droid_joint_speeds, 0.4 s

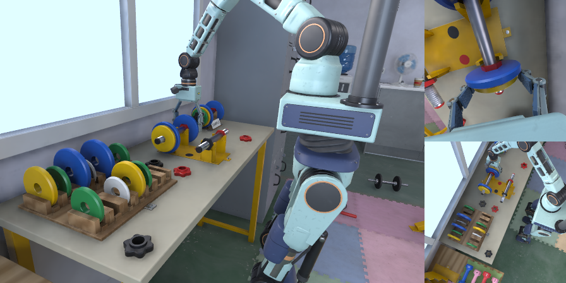R joints 27 53 8 94 -12 34 -101, 522 -194 65, -1 0 -100, 100 -4 -1, 103. Torso joints 442. Base. Camera 25 828 377, 33 -89 -31, -93 -36 5

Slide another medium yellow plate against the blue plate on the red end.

[0.01, 0.01, 0.01, 0.01, 0.01, -0.02, -0.01, 0.15, 0.000, 0.000, 0.000, 0.000]
